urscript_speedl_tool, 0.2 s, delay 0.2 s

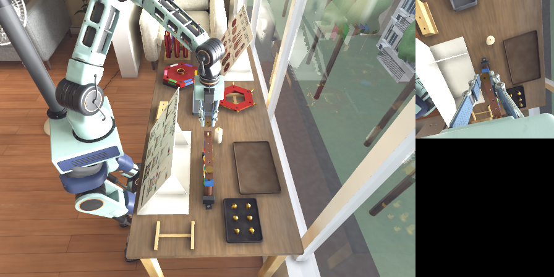R 15 687 688, 0 100 0, 100 0 1, 25. Base. Camera 921, 2 75 66, 100 -2 0

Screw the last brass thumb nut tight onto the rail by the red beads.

speedl(in_tool([0.000, -0.003, -0.001, 0.01, -0.03, -0.01]), a=5)
rq_move(229)
set_base([0.000, 0.000, 0.00])
